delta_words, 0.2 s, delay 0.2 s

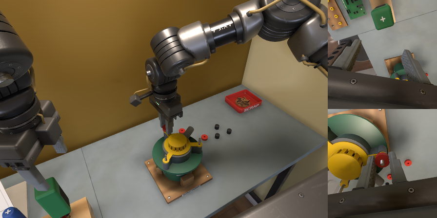R -12 472 470, 0 100 0, -53 0 85, 24. L -233 339 241, 0 100 0, 3 0 100, 74. Camera 1432, -3 65 76, 100 4 0

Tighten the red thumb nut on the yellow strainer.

R right 0 cw 57 close 24 L right 0 tipaway 0
